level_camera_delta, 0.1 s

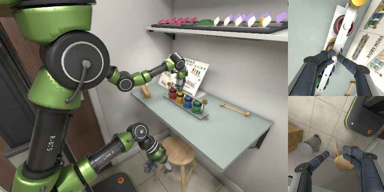R 26 624 369, 10 99 3, -87 8 48, 34, tips 0 -26 146, 12 25 146, -12 25 147. L 234 492 892, 2 100 1, 68 -1 74, 4, tips 0 11 145, 12 -9 146, -12 -11 147. Base. Camera 1484, -4 52 85, 100 8 0

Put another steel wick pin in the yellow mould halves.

R500500500500500500499t500500500i500500500m500500500 L500500500500500500505t500503500i500496500m500496500 B500500500
